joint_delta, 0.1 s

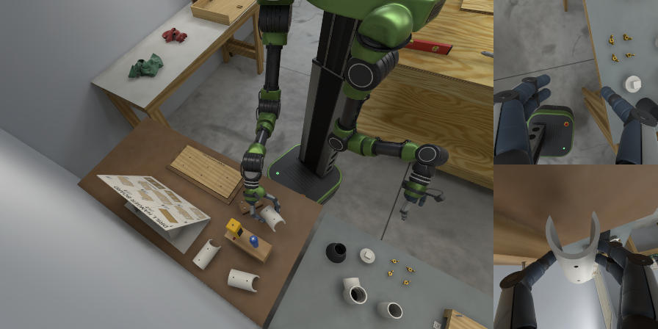R joints -38 23 82 3 -52 -120, 554 261 944, -5 73 -68, -99 5 12, 54, tips 0 -36 145, 12 36 147, -12 35 147. L joints 96 -6 130 46 -101 97, 130 606 966, 5 37 -93, 100 2 6, 76, tips 0 47 146, 12 -46 147, -12 -46 147. Torso joints 642. Base. Camera 744 519 1907, -24 -46 -86, -78 62 -11

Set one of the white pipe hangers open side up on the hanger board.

R514439575461495710485t500512498i500489499m500491499 L500500500499500500501t500500500i500500500m500500500 B500500500
